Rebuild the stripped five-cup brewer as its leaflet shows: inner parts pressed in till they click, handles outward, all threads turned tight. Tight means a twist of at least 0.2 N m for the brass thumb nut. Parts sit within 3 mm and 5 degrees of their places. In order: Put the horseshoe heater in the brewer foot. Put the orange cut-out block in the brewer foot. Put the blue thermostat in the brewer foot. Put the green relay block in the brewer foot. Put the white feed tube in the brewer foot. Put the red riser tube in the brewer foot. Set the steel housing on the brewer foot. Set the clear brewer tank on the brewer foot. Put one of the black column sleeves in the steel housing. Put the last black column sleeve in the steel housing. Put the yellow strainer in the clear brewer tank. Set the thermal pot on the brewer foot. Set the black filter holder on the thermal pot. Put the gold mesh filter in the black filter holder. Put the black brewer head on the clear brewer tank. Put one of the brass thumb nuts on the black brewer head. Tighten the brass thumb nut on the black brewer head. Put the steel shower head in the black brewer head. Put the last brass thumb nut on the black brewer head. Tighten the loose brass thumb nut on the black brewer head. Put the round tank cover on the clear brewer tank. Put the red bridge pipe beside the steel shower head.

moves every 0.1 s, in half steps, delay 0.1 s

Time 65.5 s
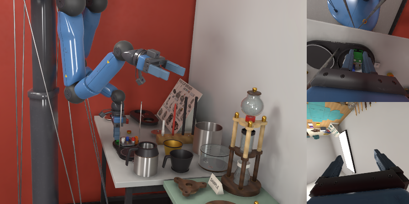C516 R525561547580521444557500582094e427601615 L464686704500600500475500597027e404595745

L500514500
L500514500
L500514500
L499514502
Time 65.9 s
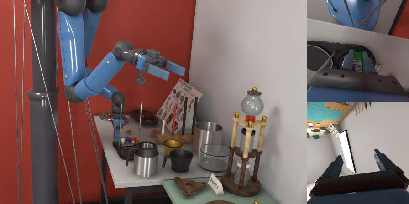C516 R525561547580521444557500582094e427601615 L465689704499600501475499597027e405596744

L499516502
L499516502499500502500
L499514502
hold
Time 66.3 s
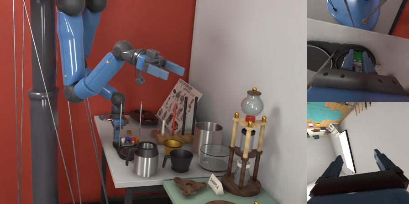C516 R524561547580521444557500582094e427601615 L465690704500600501475499597027e405596744

hold
L499516502
L499518502
L499524502
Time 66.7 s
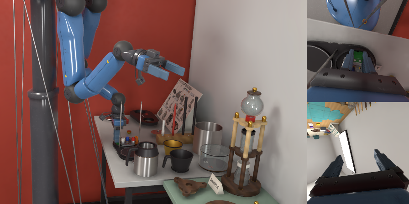C516 R524561547580521444557500582094e427601615 L465690704499600501475499597027e405596744

L499528502
L499530502
L499534502
hold
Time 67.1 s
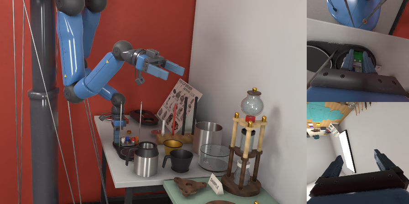C516 R524561547580521444557500582094e427601615 L465691704500600501474499597027e406596743

L499532502
L499524502
L499516502
L499506502
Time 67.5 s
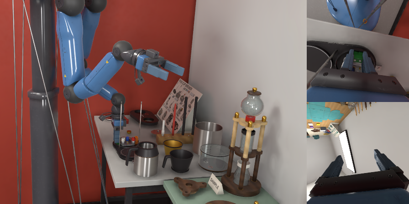C516 R524561547580521444557500582094e427601615 L465691704500600500474500597027e406596743

L499498502
L499496502
hold
hold
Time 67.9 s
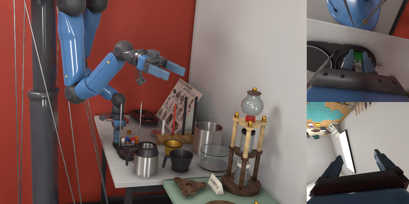C516 R525561547580521444557500582094e428601615 L465691705499600500474500597027e405596744

hold
L500496500500500500510
L500498500500500500508
hold
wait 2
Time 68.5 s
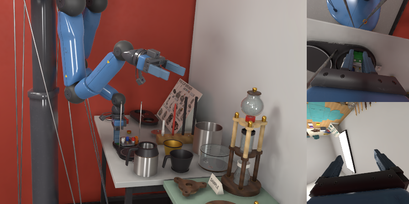C516 R525561547580521444557500582094e428601615 L465691705499600500474500597032e405596743

hold
hold
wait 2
L497492500
L497480500
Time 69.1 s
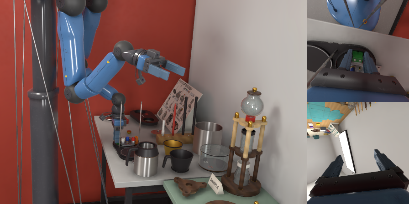C516 R525561547580521444557500582094e427601615 L465690705499600500474500597035e405596743

L500462500
L503448500
L504432501
L507422503500502500492
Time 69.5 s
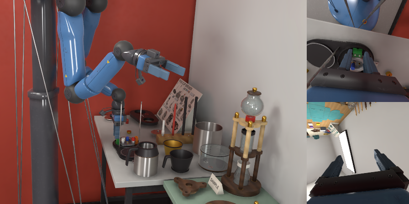C516 R525561547580521444557500582094e427601615 L465683705499600500474500597035e403595745

L525426507500508500500
L544440512502512501500
L569458519502516501500
L590474526500520500500
